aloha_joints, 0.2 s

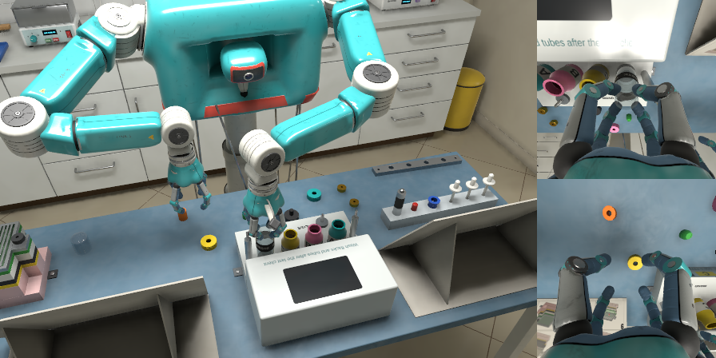R joints 59 53 -78 132 67 -84 47, 291 -182 130, -1 1 -100, 71 70 0, 58, tips 0 -36 123, 36 0 123, 0 36 123, -36 0 123. L joints 77 10 -75 71 -103 84 29, 446 -35 144, 0 0 -100, 71 -71 0, 24, tips 0 19 122, 19 0 122, 0 -19 122, -19 0 121. Torso joints 588. Base. Camera 1069 -172 838, -74 18 -65, 25 97 -2
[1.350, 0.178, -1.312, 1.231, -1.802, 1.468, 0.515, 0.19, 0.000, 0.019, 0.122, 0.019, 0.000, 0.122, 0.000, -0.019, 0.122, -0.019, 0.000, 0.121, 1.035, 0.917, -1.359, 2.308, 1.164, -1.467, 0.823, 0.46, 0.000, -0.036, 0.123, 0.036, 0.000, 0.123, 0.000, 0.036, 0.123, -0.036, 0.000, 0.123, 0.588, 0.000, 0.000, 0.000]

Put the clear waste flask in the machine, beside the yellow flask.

[1.335, 0.183, -1.323, 1.240, -1.820, 1.447, 0.519, 0.08, 0.000, -0.004, 0.107, -0.015, 0.000, 0.098, 0.000, 0.014, 0.098, 0.015, 0.000, 0.098, 1.035, 0.918, -1.359, 2.309, 1.164, -1.466, 0.822, 0.46, 0.000, -0.036, 0.123, 0.036, 0.000, 0.123, 0.000, 0.036, 0.123, -0.036, 0.000, 0.123, 0.588, 0.000, 0.000, 0.000]
